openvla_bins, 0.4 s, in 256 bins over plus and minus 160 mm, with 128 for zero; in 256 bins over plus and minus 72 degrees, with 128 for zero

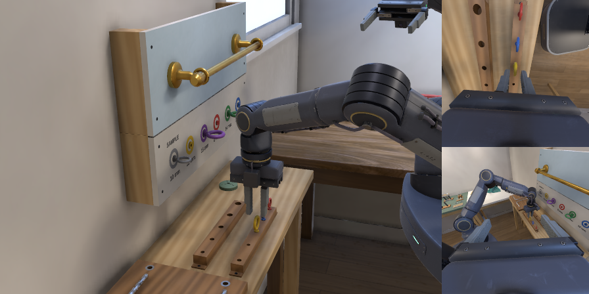R 409 -297 1235, -59 60 -54, -76 -19 62, 110. L 83 145 1163, 3 93 36, 93 10 -34, 24. Camera 638, -3 -93 -36

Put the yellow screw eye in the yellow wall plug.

128 128 128 128 128 128 255 129 151 137 128 128 128 55
